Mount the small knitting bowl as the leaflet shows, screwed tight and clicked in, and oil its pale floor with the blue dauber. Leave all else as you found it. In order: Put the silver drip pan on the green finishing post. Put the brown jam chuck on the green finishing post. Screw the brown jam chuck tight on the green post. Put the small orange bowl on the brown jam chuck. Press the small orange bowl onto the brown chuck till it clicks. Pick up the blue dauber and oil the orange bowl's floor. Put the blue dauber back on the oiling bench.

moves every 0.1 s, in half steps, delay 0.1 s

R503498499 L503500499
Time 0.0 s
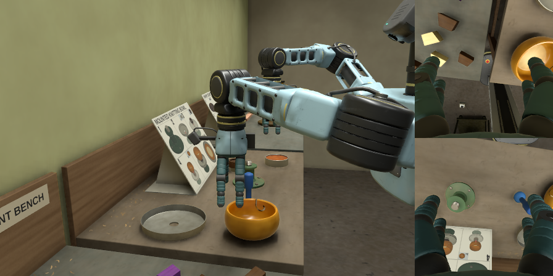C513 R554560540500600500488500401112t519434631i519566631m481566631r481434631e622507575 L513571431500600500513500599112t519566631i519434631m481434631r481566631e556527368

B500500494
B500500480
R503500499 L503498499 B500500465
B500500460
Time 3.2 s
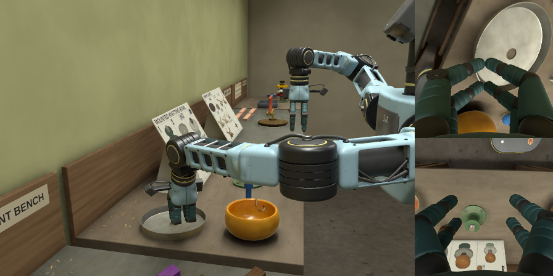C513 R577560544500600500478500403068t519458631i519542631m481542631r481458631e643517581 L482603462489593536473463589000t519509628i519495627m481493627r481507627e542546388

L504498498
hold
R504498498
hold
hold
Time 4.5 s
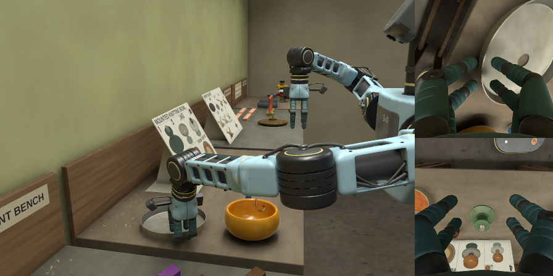C513 R580560554500600499478499403068t519458631i519542631m481542631r481458631e646529585 L482613463489593536473463589017t519517631i519484631m481484631r481517631e542550389

hold
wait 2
Lt500496500i500504500m500504500r500496500
hold
Lt500496500i500505500m500505500r500496500
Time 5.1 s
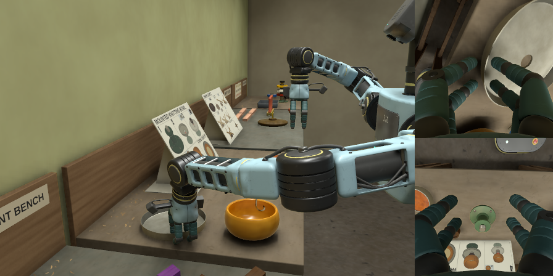C513 R580560554500600500478500403068t519458631i519542631m481542631r481458631e646529585 L482614463489593536473463589016t519516631i519484631m481484631r481516631e542551389

Lt500496500i500505500m500505500r500496500
Lt500496500i500504500m500504500r500496500
Lt500496500i500505500m500505500r500496500
Lt500501500i500505500m500505500r500495500
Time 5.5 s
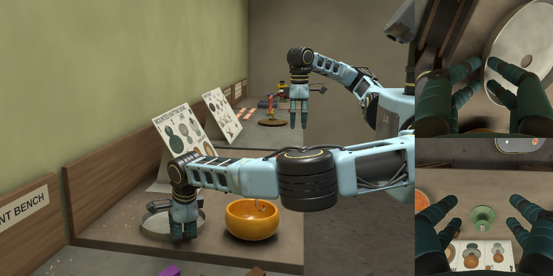C513 R580560554500600500478500403068t519458631i519542631m481542631r481458631e646529585 L482614463489593536473463589005t519511631i519490631m481490631r481512631e542551389

Lr500501500
R502498497 Lt500494498i500508497m500508497r500492497
Lt500481490i500525484m500525484r500474484
Lt500471482i500538469m500537469r500460469
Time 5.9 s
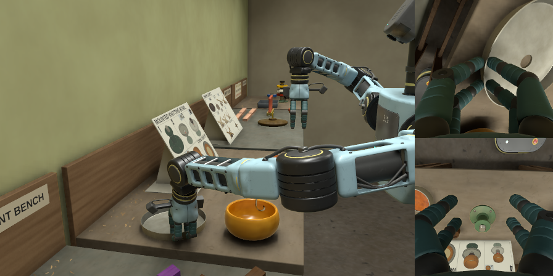C513 R580560554500600500478500403068t519458631i519542631m481542631r481458631e646529585 L482614463489593536473463589000t519509630i519494631m481494630r481509631e542551389

Lt500470479i500540463m500540463r500458463
L501486498m500539464r500459464
L501462498i500539464
L505430503m500538465
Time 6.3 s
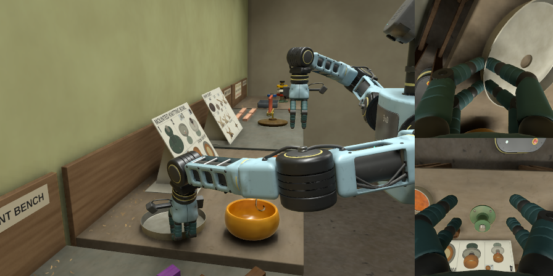C513 R580560554500600500478500403068t519458631i519542631m481542631r481458631e646529585 L482613463489593535473463589000t518508630i519495630m481496629r481508630e542550389

L509400508504500500500e499452490
L522378522506500501500e500448493
L535372539i500538466m500537467r500458463e499448502
L552380562506500501500e500450512
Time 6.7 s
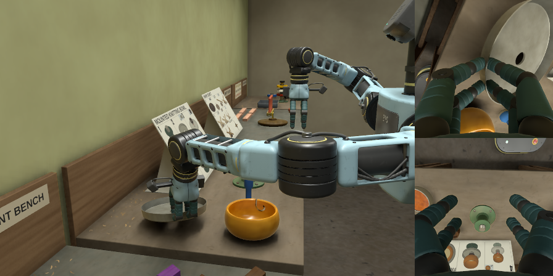C513 R580560554500600500478500403068t519458631i519542631m481542631r481458631e646529585 L484598465489592536473462588000t518508630i519496629m481496629r481509631e542545388

L565396579508500502500
L576418595
L583432604508500502500
L587448609
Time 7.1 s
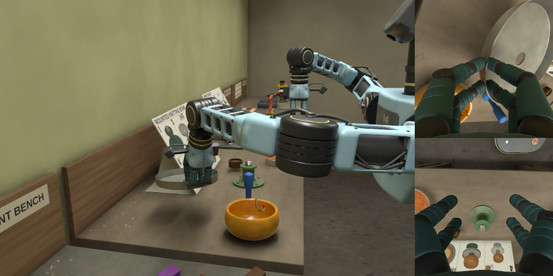C513 R580560554500600500478500403068t519458631i519542631m481542631r481458631e646529585 L496581480488591539473459587000t518508630i519496629m481496629r481509631e541535392

L591462611508500502500
L594474613508502502500
L593482614509502501500
L593488614509502501500
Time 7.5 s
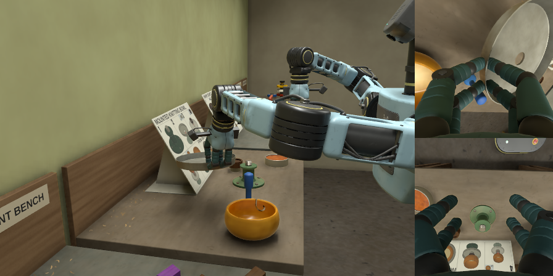C513 R580560554500600500478500403068t519458631i519542631m481542631r481458631e646529585 L510577499487590541474457586000t518508630i519496629m481496629r481509631e541532403

L593494614509500501500
L593502614508500502500e513488589
L593508614508500502500
L593514614508500502500
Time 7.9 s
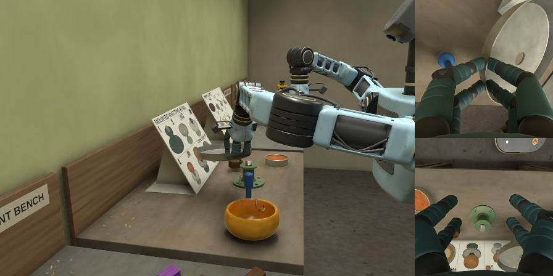C513 R580560554500600500478500403068t519458631i519542631m481542631r481458631e646529585 L525577518487589544474454585000t518508630i519496629m481496629r481509631e543530418

L592520612508500502500
L588528607510500503500
L581534598m500537468r500458462
L567540580510500503500
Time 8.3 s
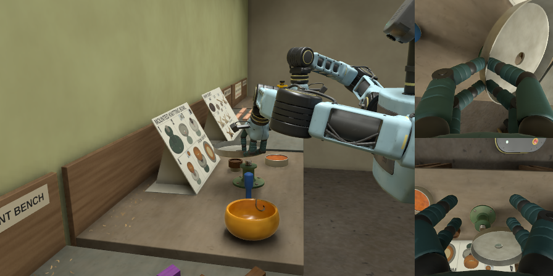C513 R580560554500600500478500403068t519458631i519542631m481542631r481458631e646529585 L538580534486588546474452584000t518508630i519496629m481496629r481509631e547531430

L547544555
L527538530
hold
hold
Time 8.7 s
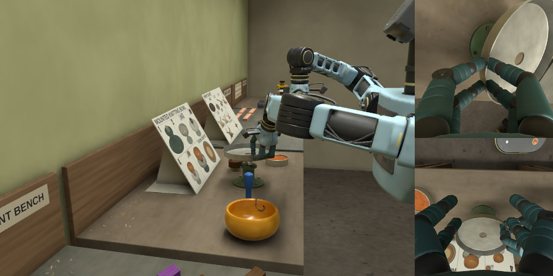C513 R580560554500600500478500403068t519458631i519542631m481542631r481458631e646528585 L546588544485586548475450583000t518508630i519496629m481496629r481509631e551534440

hold
L502498497
L501498498503500502500
hold
hold
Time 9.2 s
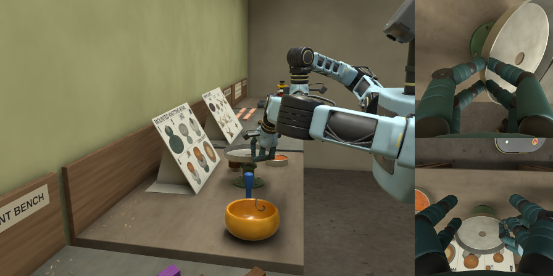C513 R580560554500600500478500403068t519458631i519542631m481542631r481458631e646529585 L546588544485586549475449582000t518508630i519496629m481496629r481509631e551535440

L503502495506500501500
L503506495t501470479i499538467m499536469r499458461
L503510495505500503500
L500512496
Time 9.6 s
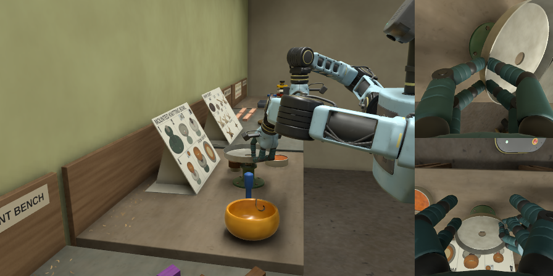C513 R580560554500600500478500403068t519458631i519542631m481542631r481458631e646529585 L546589544485585550475448581000t518508630i519496629m481496629r481509631e551535440

L502514497
L502516497
L502518497
L502520497
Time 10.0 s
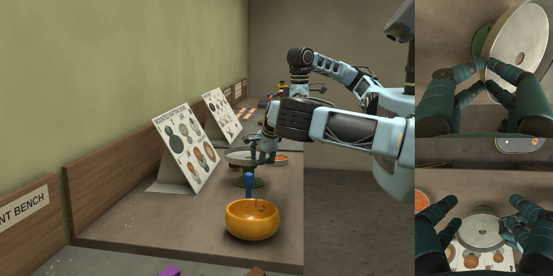C513 R580560554500600500478500403068t519458631i519542631m481542631r481458631e646529585 L546592544484585550476447581000t518508630i519495629m481496629r481509631e551536440

L502520497
L502520497
L502518497
L502512497
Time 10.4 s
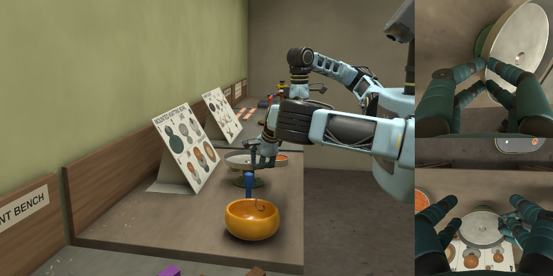C513 R580560554500600500478500403068t519458631i519542631m481542631r481458631e646529585 L546595544484585550476447581000t518508630i519495629m481496629r481509631e551538440

L501506498
Li499537468m499536470r499457460
hold
L502498497
